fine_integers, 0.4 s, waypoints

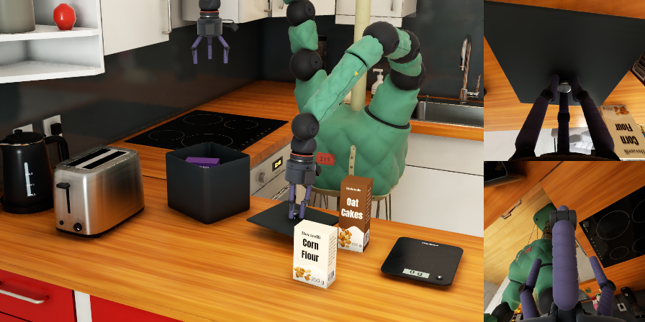R 303 -424 396, 0 0 -100, 0 -100 0, 102. L 651 30 64, 15 -3 -99, -30 95 -8, 22. Camera 2182 622 770, -85 -42 -32, -44 90 0
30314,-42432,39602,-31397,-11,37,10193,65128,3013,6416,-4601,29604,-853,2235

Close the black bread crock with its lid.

30277,-42431,39615,-31408,-12,15,10197,63293,-3064,20428,-4137,29665,-961,42
